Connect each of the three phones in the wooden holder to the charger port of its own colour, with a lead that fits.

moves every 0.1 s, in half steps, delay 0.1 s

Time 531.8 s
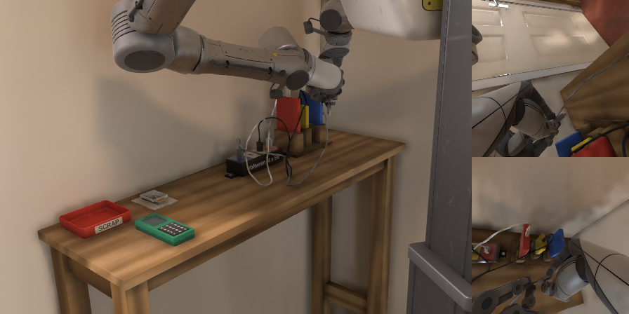C519 R552583583508593465482535592005t516535634i517565635m506548580r489543572e625526522 L546580573505556583402487514000t518456633i518443634m507452568r489453560e457529478

R500498498500514494500t500501500e482492505 Lt500492497
R500498496500512494500t501505500i500497500 Lt500492497
Ri500496500 Lt500492497
Rt500503500i500497500 Lt500492497
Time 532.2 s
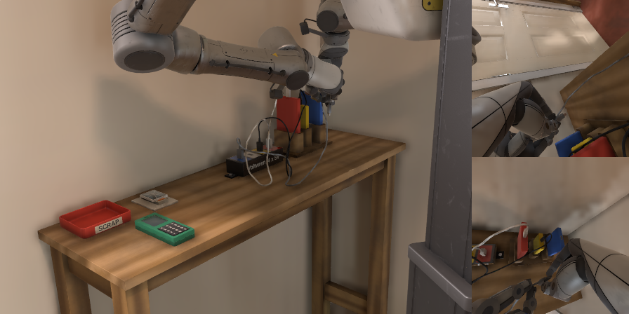C519 R552583583508593465489536593003t516536635i517564635m506548580r489543572e623525523 L546580573505556583402487514000t518456633i518443634m507452568r489453560e457529478

Rt501506498i501495498m500500499r500500499 Lt500491497
Rt500501500i500499500 Lt500491497
Rt501506498i501495498 Lt500491497
Rt501511496i502489496m501500497r500500497 Lt500491497
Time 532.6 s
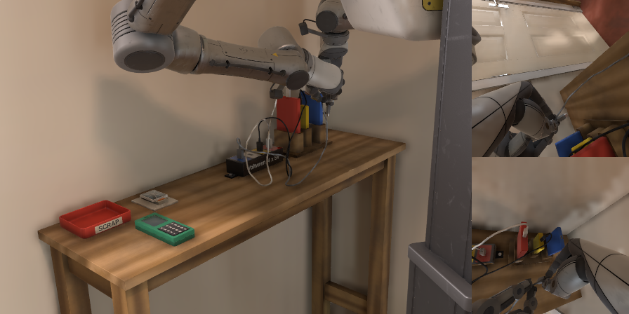C519 R552583583509593465490536593000t517541634i518560635m506548580r489543571e623525523 L546580573505556583402487514000t518456633i518443634m507452568r489453560e457529478

Rt502517493i503483493m501500497 Lt500491497
Rt502516494m500500497r500500497 Lt500491497
Rt501515494m500500497r500500497 Lt500492497
Rt501512496i502489496m500500497r500500497 Lt500492497
